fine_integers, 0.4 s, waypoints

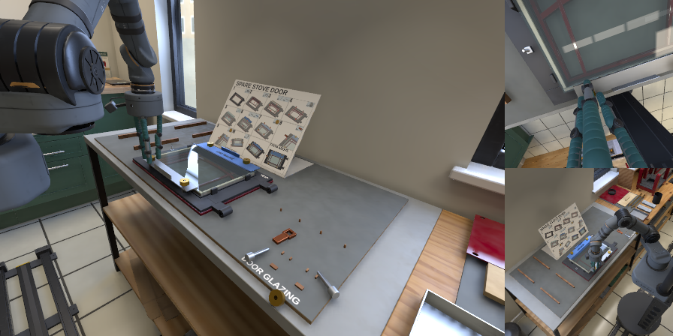R 434 199 63, 0 0 -100, 40 -92 0, 32. Base. Camera 123 -526 385, 67 61 -43, 69 -72 7
43365,19859,6259,-30705,-6432,-22,3242,0,0,0

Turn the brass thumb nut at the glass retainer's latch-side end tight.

43400,19868,6276,-24898,-19112,-63,3246,-1,9,1
